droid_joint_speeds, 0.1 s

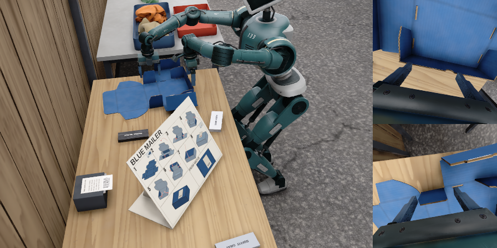R joints 101 10 -118 44 -63 80 -62, 624 -131 57, 2 0 -100, -100 -3 -2, 90. L joints 110 18 -105 98 -73 79 -102, 424 24 90, 1 0 -100, 3 -100 0, 109. Torso joints 254. Base. Camera 698 1654 1086, -11 -78 -62, -98 18 -5

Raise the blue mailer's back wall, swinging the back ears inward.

[0.13, -0.01, -0.22, 0.08, 0.30, 0.08, -0.02, 0.18, -0.01, 0.00, -0.01, 0.01, -0.01, -0.01, 0.01, 0.00, 0.006, 0.000, 0.000, 0.00]
